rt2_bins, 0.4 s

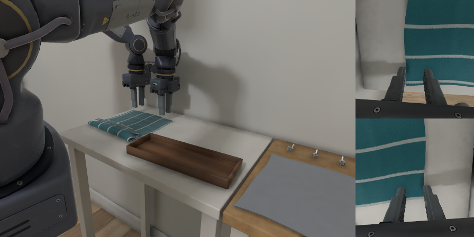R 603 74 40, 0 0 -100, 100 9 0, 26. L 591 214 41, 0 0 -100, -100 -9 0, 26. Camera 43 -472 296, 71 62 -34, 66 -75 3

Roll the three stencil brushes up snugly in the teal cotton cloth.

0 127 128 110 128 128 129 194 126 128 110 128 128 128 194
